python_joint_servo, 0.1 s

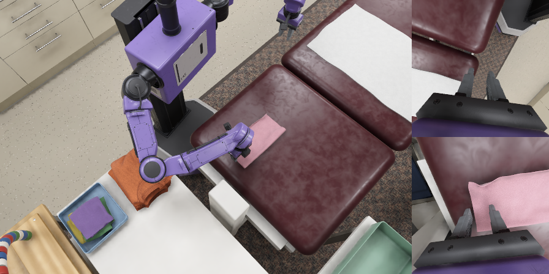R joints 65 43 105 109 -71 -113 110, 459 -133 794, 0 1 -100, 17 98 1, 39. L joints 91 105 102 132 55 123 -105, 329 407 941, 0 0 -100, -100 0 0, 30. Torso joints 672. Base. Camera 654 -547 2024, -26 30 -92, 80 60 -4
right.servo_j([1.129, 0.747, 1.825, 1.900, -1.241, -1.965, 1.922])
right.gripper.move(0.039)
left.servo_j([1.580, 1.833, 1.776, 2.304, 0.965, 2.148, -1.837])
left.gripper.move(0.030)
torso.move(0.672)
base.move(0.000, 0.000, 0.000)

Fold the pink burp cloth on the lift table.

right.servo_j([1.122, 0.747, 1.824, 1.898, -1.254, -1.957, 1.915])
